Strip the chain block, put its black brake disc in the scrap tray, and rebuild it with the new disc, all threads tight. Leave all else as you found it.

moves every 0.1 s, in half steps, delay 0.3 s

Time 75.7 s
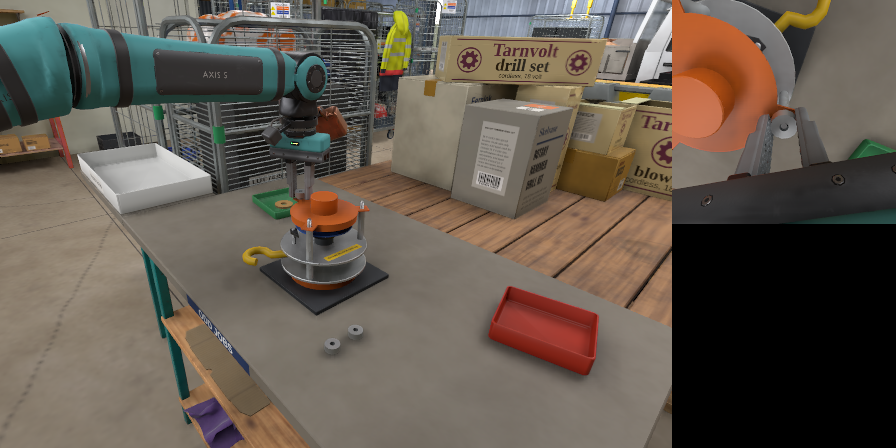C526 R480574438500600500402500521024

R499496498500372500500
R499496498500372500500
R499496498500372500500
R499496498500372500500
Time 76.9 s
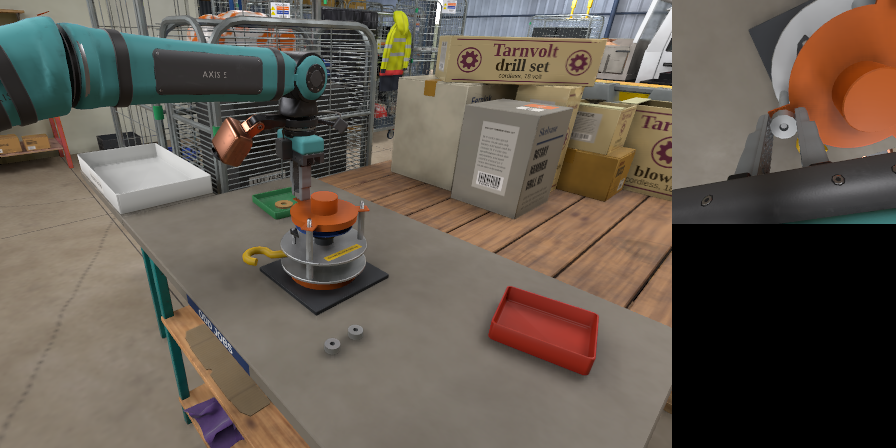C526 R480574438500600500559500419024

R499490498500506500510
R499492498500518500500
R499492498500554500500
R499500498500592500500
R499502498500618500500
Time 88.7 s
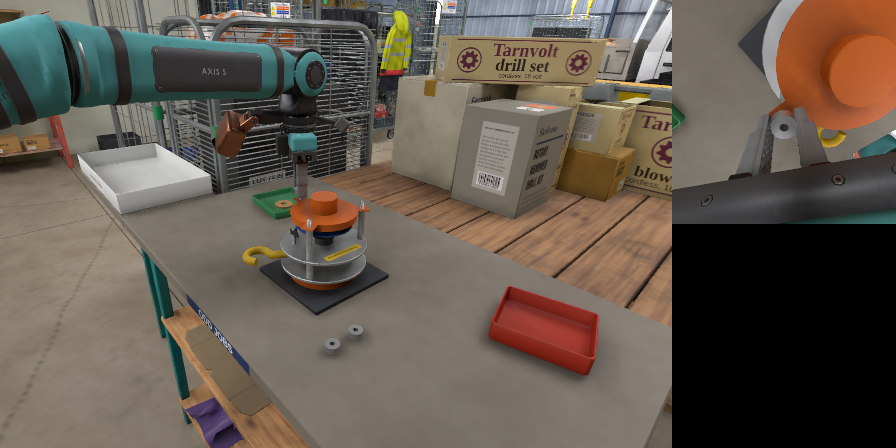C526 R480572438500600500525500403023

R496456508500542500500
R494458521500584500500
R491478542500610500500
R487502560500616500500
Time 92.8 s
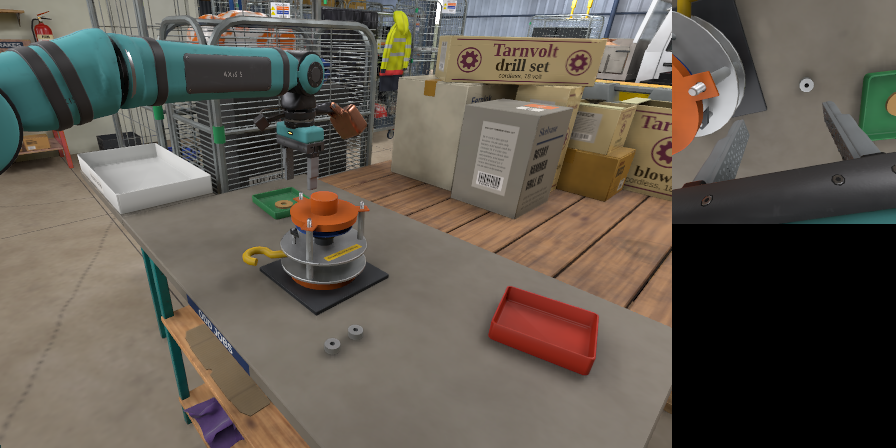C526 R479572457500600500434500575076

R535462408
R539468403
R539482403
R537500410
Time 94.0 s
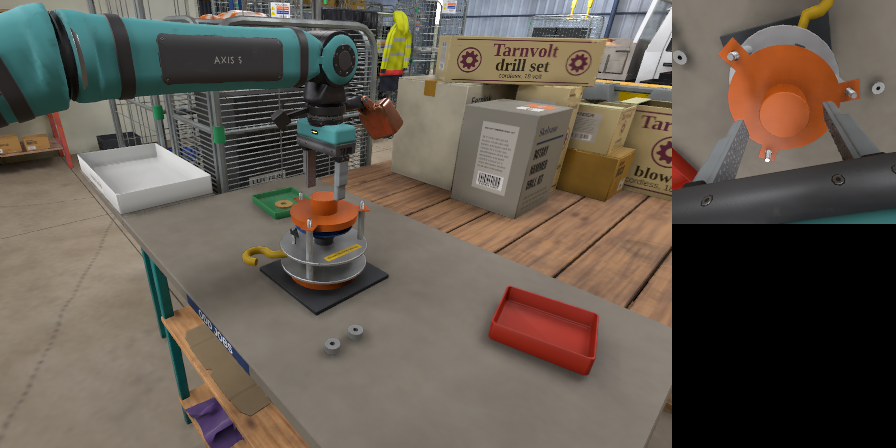C526 R493565424500600500434500575076

R500536500
R500542500
R499532498
R497516500
hold
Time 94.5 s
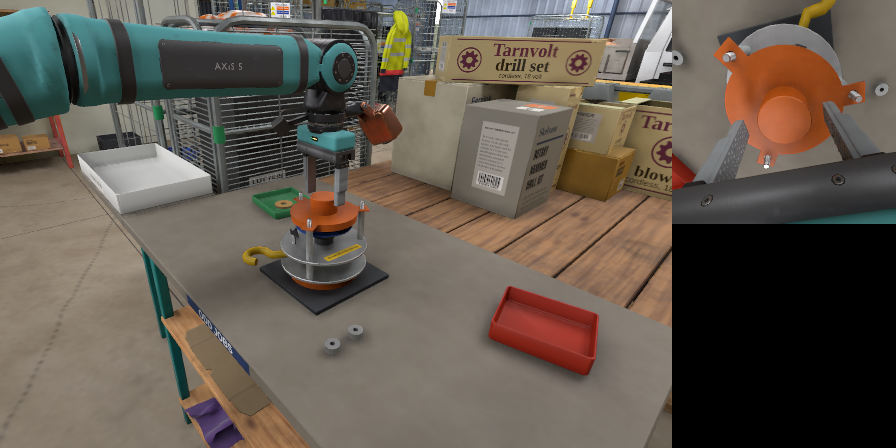C526 R493569424500600500434500575076

R499500498
R499498498502500499460
R499498498502500499460
R499498498500500500460
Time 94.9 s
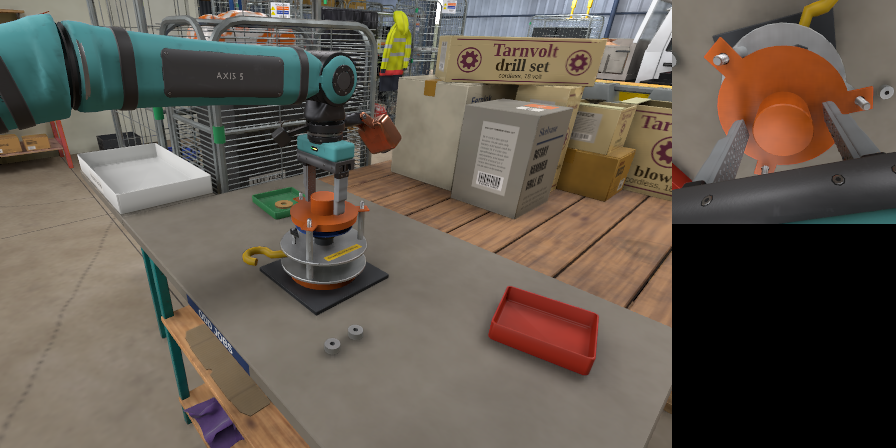C526 R493573424500600500434500575076

R499498498500500500460
R499498498500500500490
R499498498500500500490
R499498498500500500490
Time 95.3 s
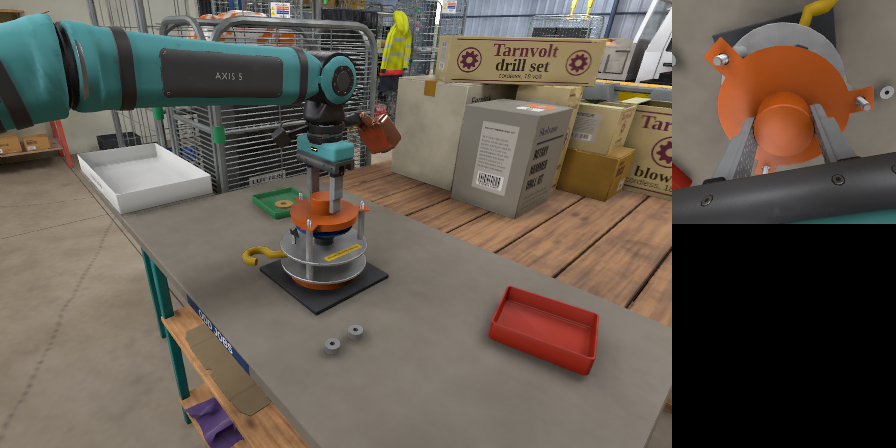C526 R493573424500600500434500575052

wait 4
R499480498
R499460498
R499440498500502500500
R494430499
R482430507
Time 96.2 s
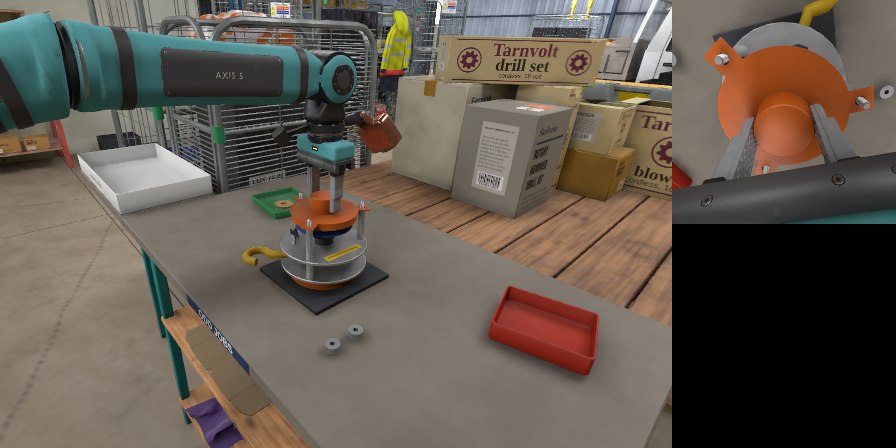C526 R493572424500600500434500575052

R464432517
R434442534
R410454549
R401470554
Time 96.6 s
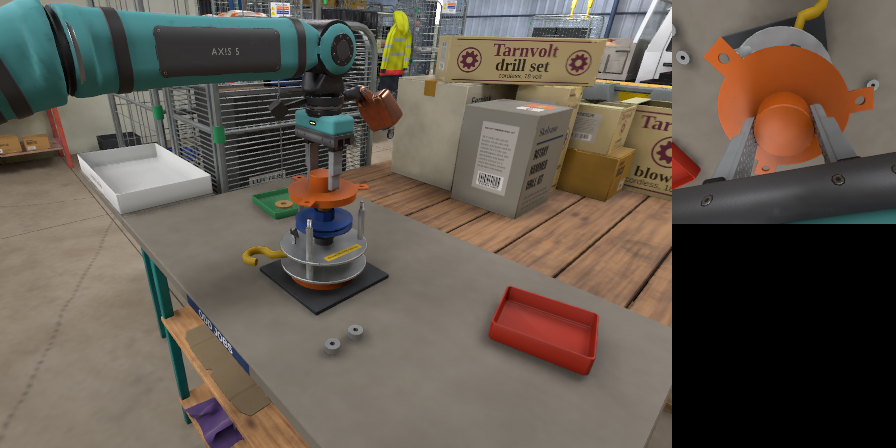C526 R491560425500600500435500576052

R404482551
R413496546
R418504542
R424516540
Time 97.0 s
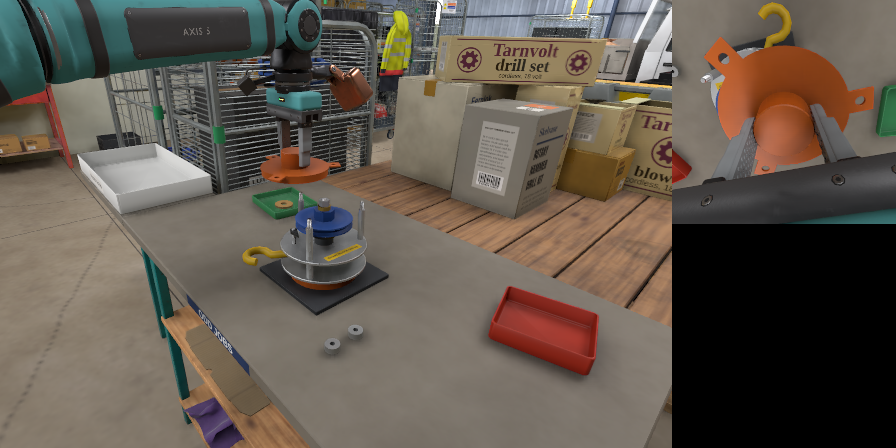C526 R476553433501600500434501576052

R430524535
R439536533
R443544529
R449554527
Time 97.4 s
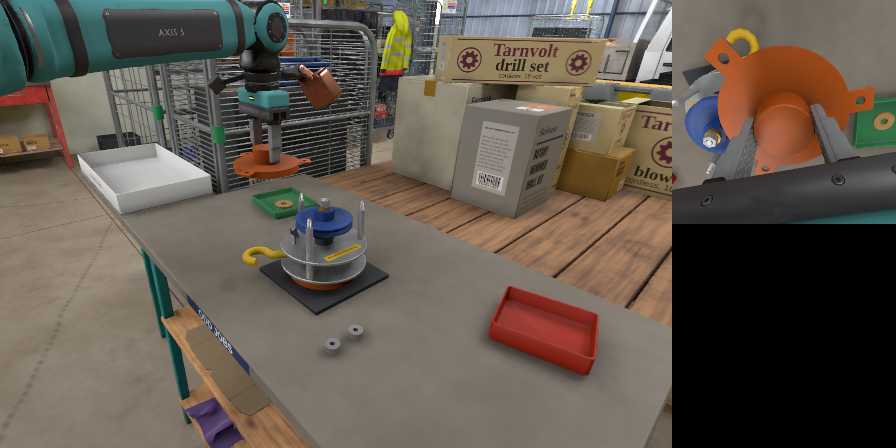C526 R461555441500600500434500575052

R454562523
R461572519
R464582517
R472592513
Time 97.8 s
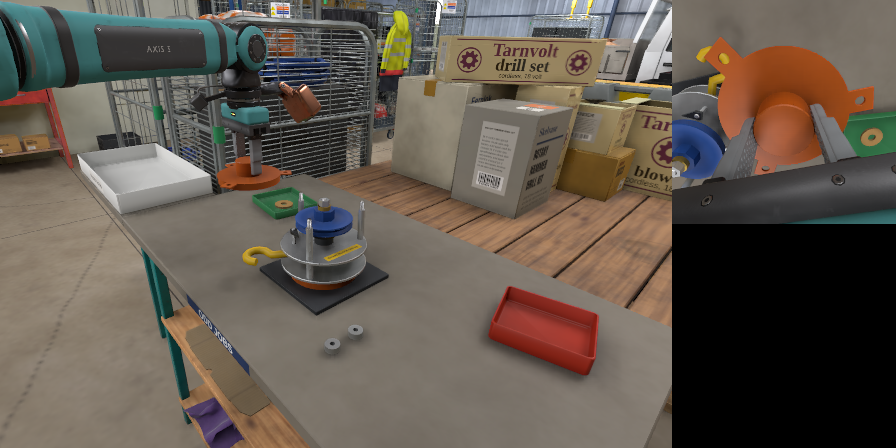C526 R451564447500600500434500576052

R475600511
R482608507
R487612503
R493598501
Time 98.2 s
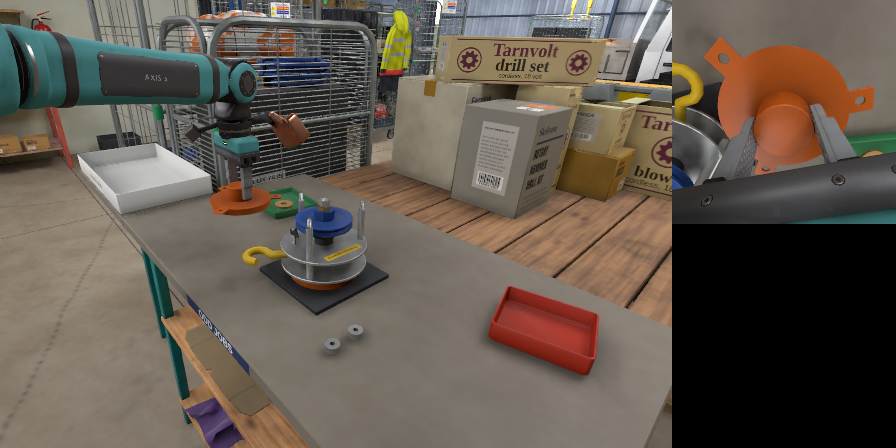C526 R445580451500600500434500575052

R496576498
R499548498
R500528497
R500510497
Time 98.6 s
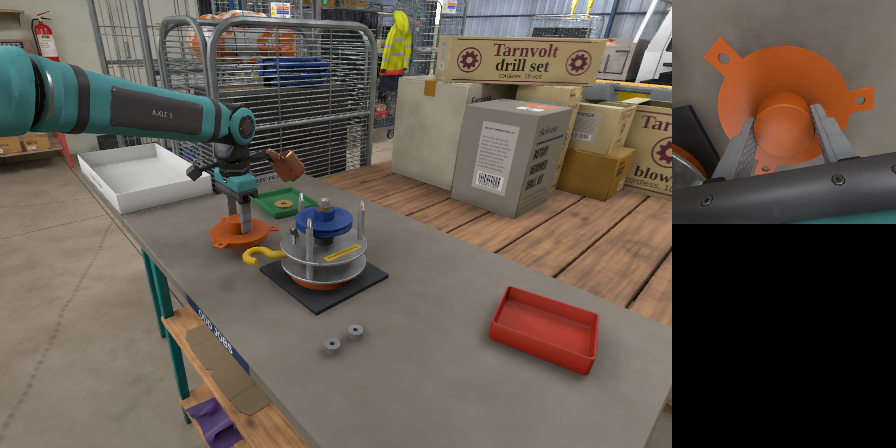C526 R443601452500600500434500576052

hold
hold
hold
R499498498500500500523
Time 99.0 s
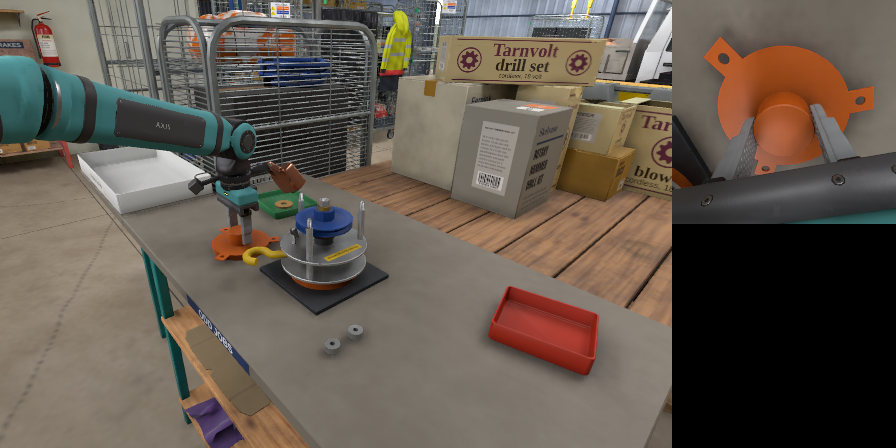C526 R443606452500600500434500575052

hold
hold
hold
R500494497
R500474497
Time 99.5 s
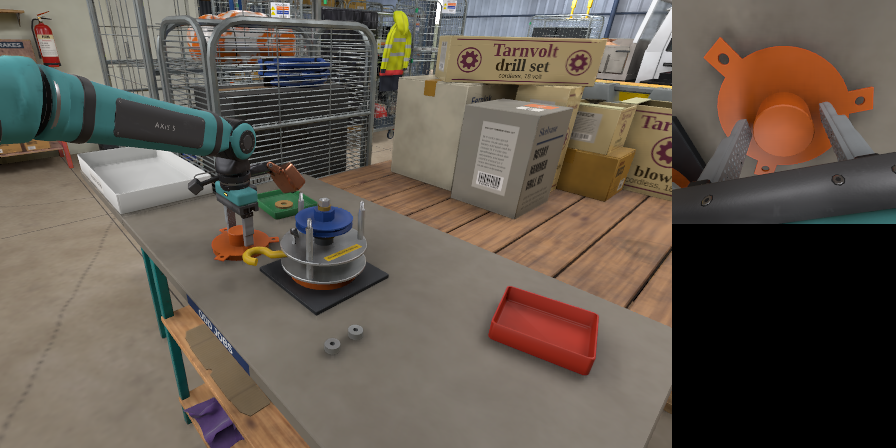C526 R443606452500600500434500576075

R500450497
R505430496
R512422493
R524422485
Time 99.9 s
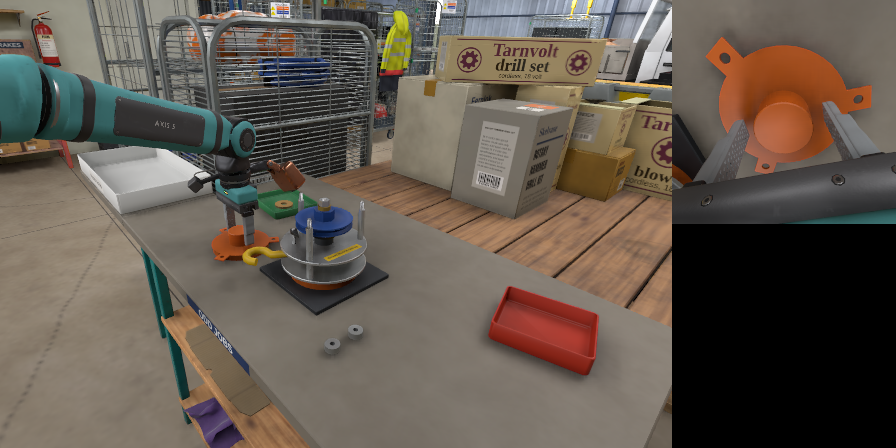C526 R443604452500600500434500576075

R538422476500500500461
R553424466
R565424462500504500500
R572428458500528500500
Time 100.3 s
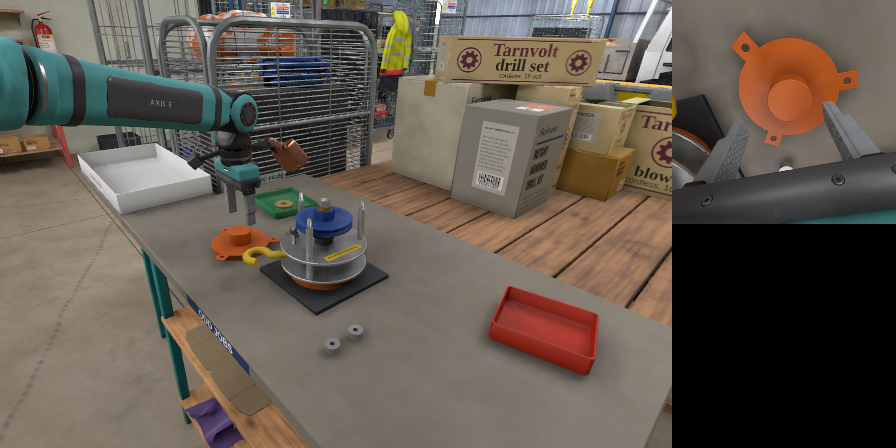C526 R446591451500600500434500575075

R573436457500558500500
R571446457500592500500
R568452459500616500500
R566456461499628498500
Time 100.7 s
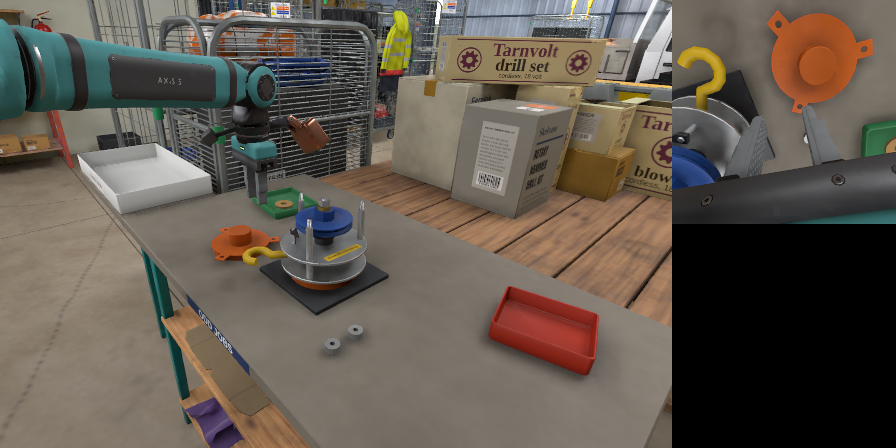C526 R458577444500600500442500582036

R566460461497632500500
R566462461497632500500
R567464462500632500500
R568468459499630498500
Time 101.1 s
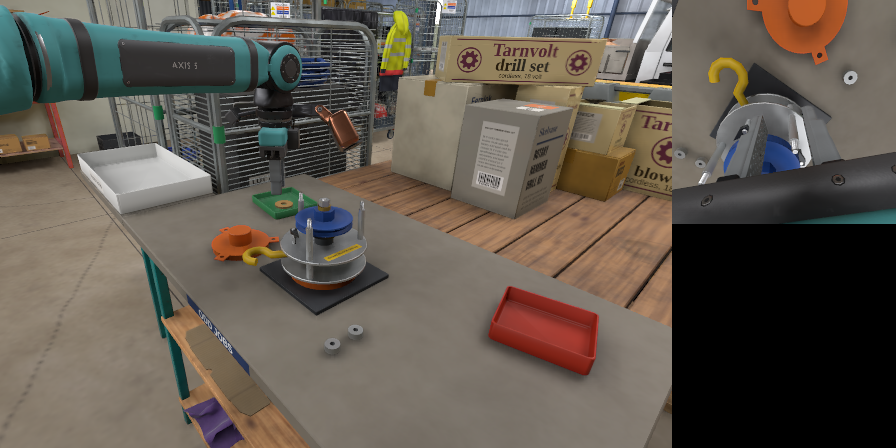C526 R470569437500600501510499599036

R568474459500630500500
R565490462498630501500
R556504467498628501500
R539522478498614501500
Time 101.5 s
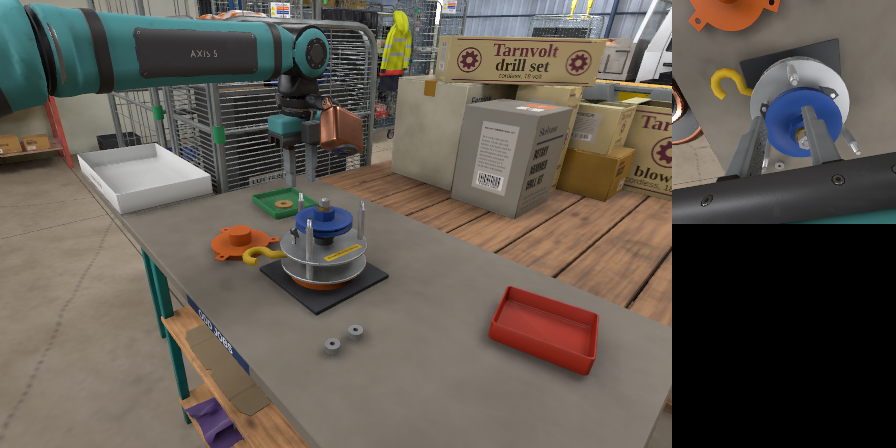C526 R483563429500600501581499559036

R520530486499592498500
R508524494499558498500
hold
R499500498
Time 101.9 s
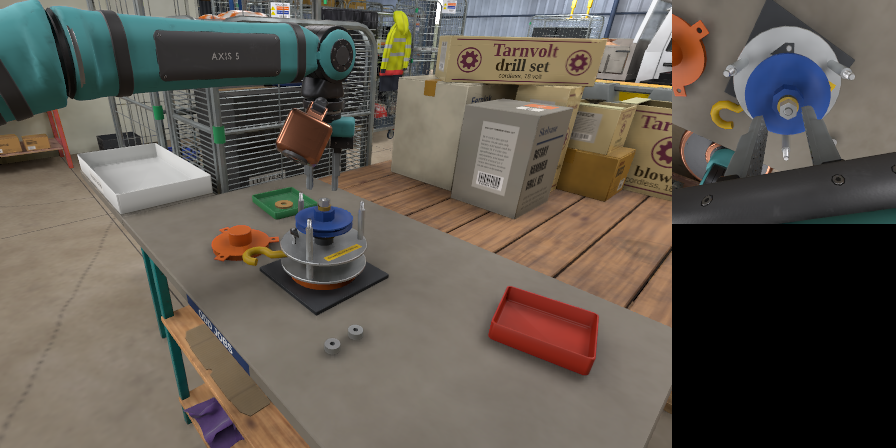C526 R492564424500600500599500485036

hold
hold
hold
R499508498
R499518498
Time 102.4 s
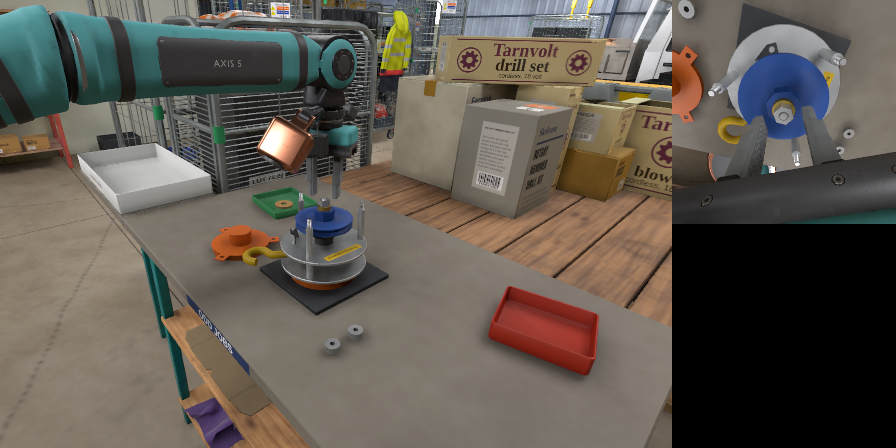C526 R493567424500600500595500467036

R499522498
R499518498
R499510498
R499504498500498500473
R499500498500494500500
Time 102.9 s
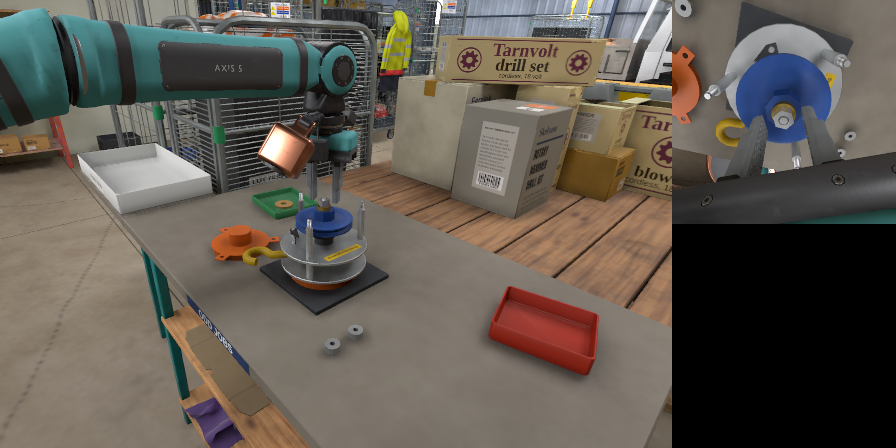C526 R493570424500600500595500468036

R497498500500482500500
R499498498500446500500
R499498498500406500500
R499498498500380500500
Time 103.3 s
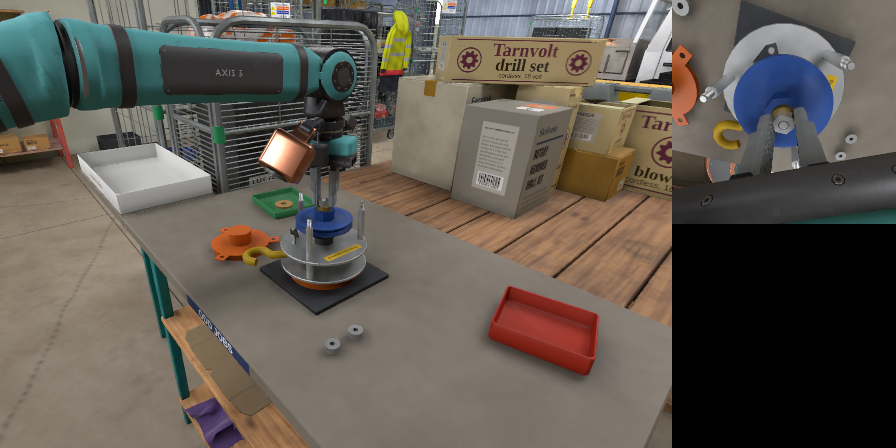C526 R493571424500600500595500469018

R499498498500372500500
R499498498500372500500
R499498498500372500500
R499498498500374500500
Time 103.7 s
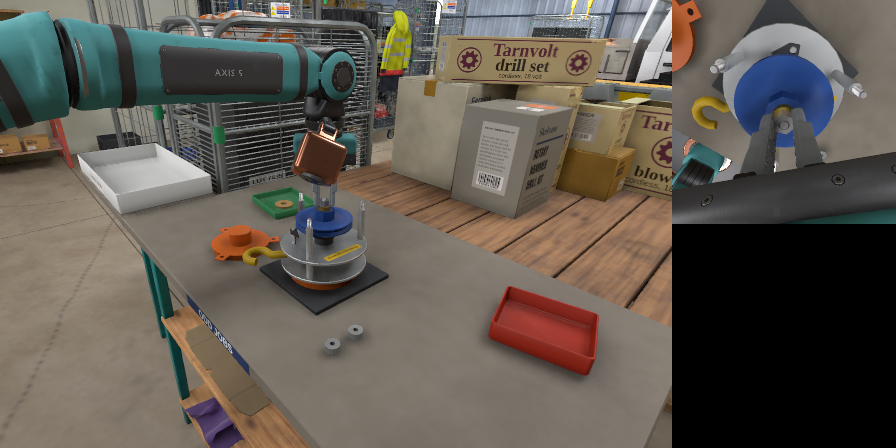C526 R493571424500600500598500517018

R499498498500374500500
R499498498500372500500
R499498498500372500500
R499498498500372500500
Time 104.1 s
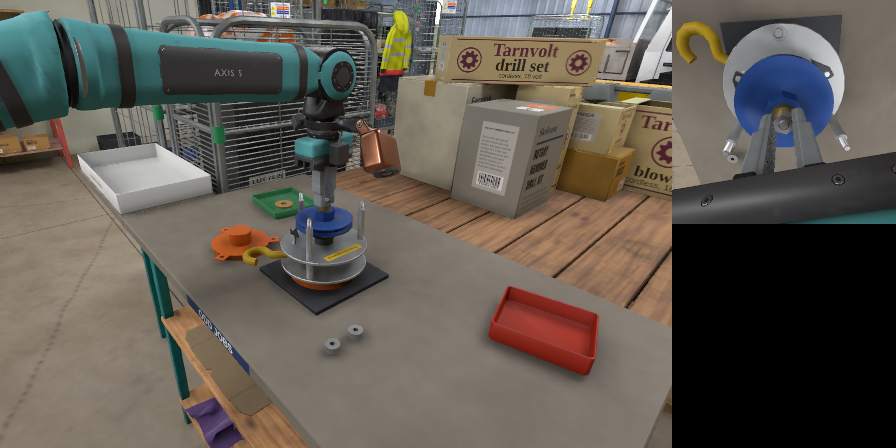C526 R493571424500600500555500584018

R499498498500372500500
R499498498500372500500
R499498498500372500500
R499498498500372500500
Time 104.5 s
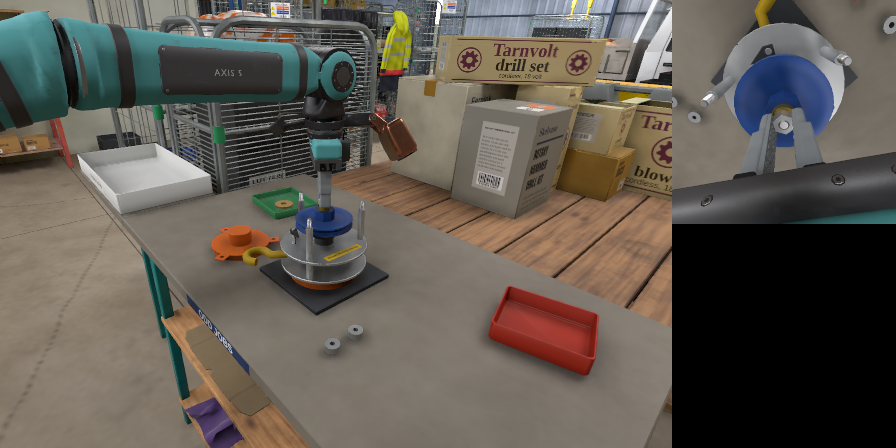C526 R493571424500600500477500597018

R499498498500372500500
R499498498500374500500
R499498498500374500500
R499498498500372500500
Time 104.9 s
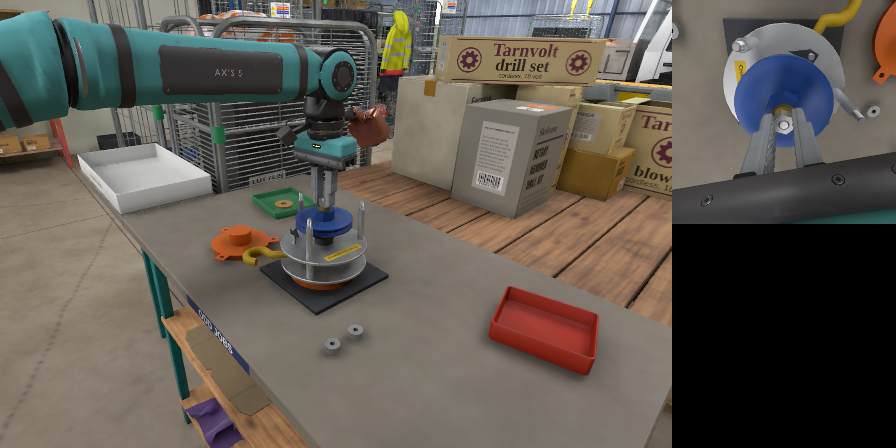C526 R493571424500600500413500549018

R499498498500372500500
R499498498500372500500
R499498498500372500500
R499498498500372500500
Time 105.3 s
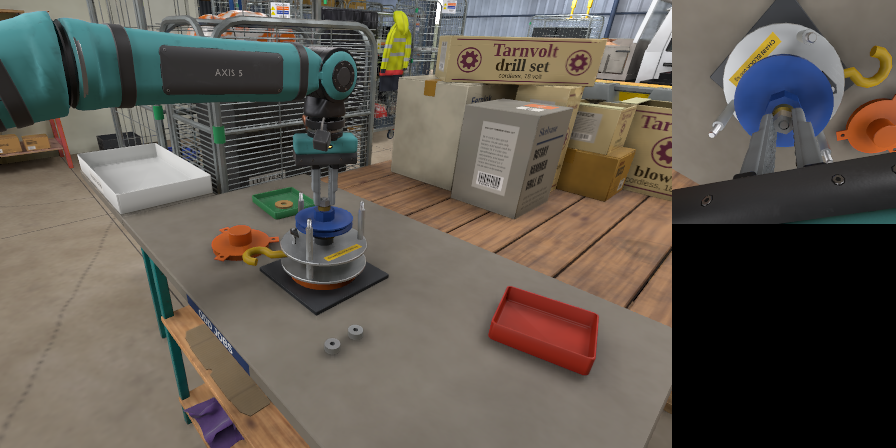C526 R493571424500600500404500471018

R499498498500372500500
R499498498500372500500
R499498498500372500500
R499498498500374500500
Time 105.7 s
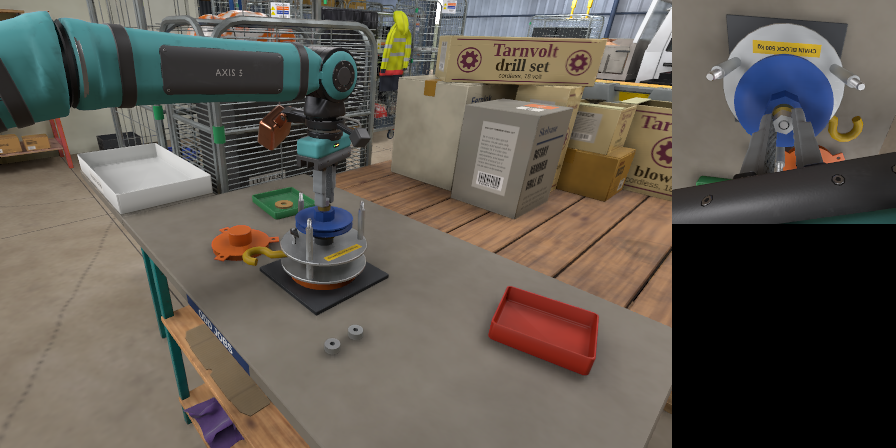C526 R493571424500600500456500410018

R499498498500406500500
R499498498500450500500
hold
hold
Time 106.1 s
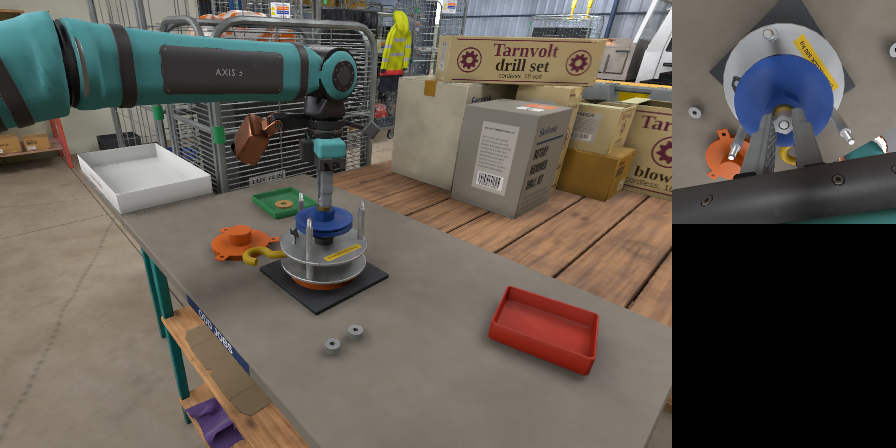C526 R493571424500600500535500406018

hold
R499498498500506500510
R499498498500518500500
R499498498500554500500
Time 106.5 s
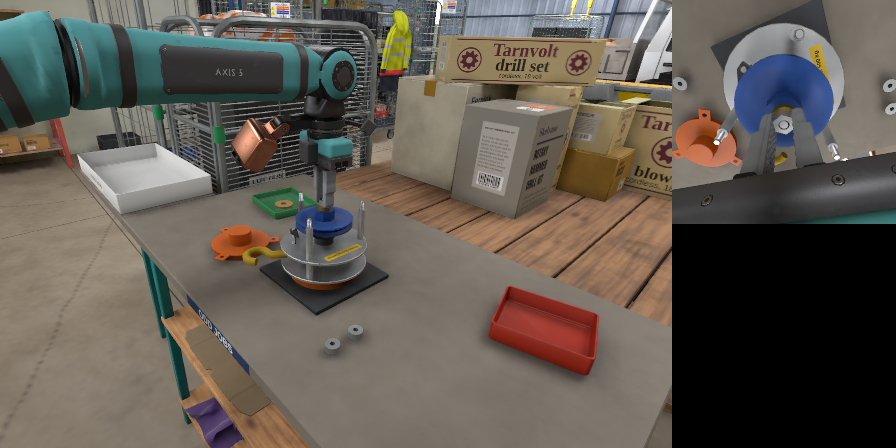C526 R493571424500600500555500416018

R499498498502594499500
R499498498502620499500
R499496498500628500500
R499496498500628500500
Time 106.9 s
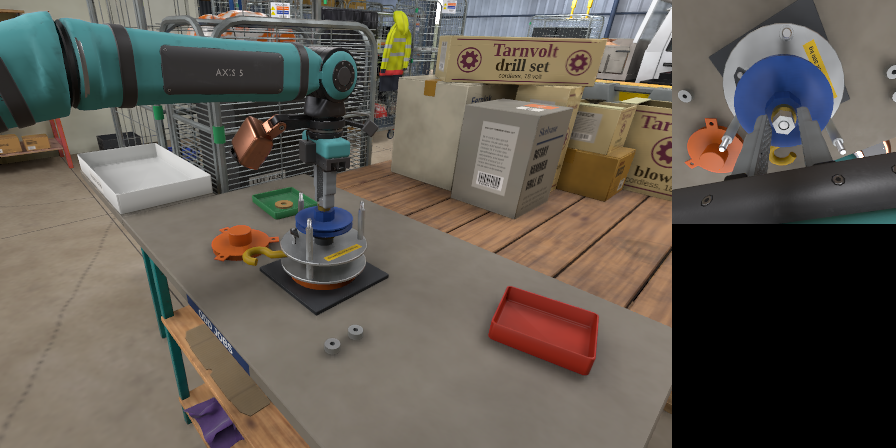C526 R493571424500600500537500407028

R499498498500628500500
R499498498502628499500
R497498497502628499500
R499498498502628499500
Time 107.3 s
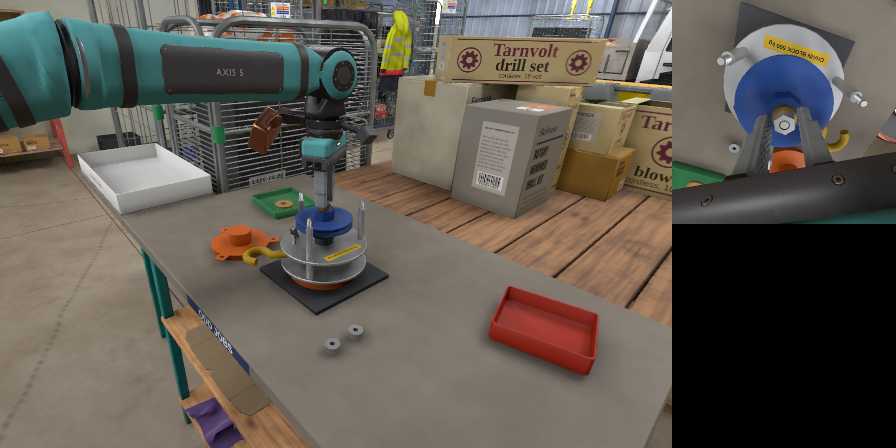C526 R493571424500600499458499409028

R497498500502628499500
R497498500502628499500
R499496498502628499500
R499496498500628500500
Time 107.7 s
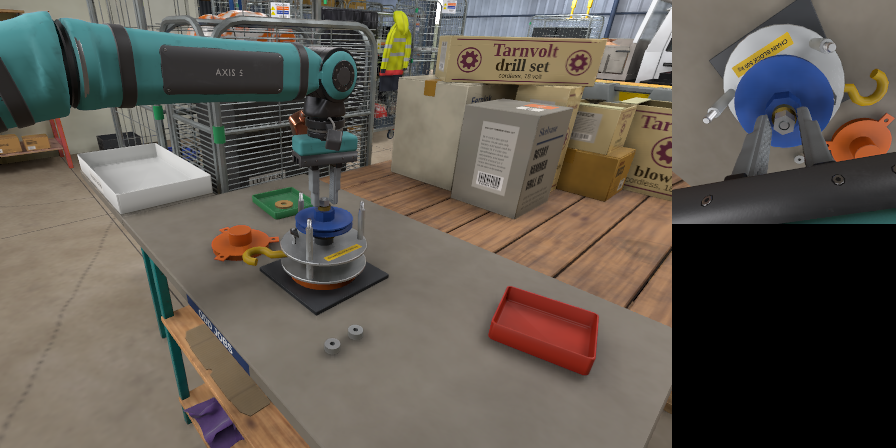C526 R493571424500600500405500469028

R499498498500628500500
R499498498500628500500
R499498498500628500500
R499496498499628498500
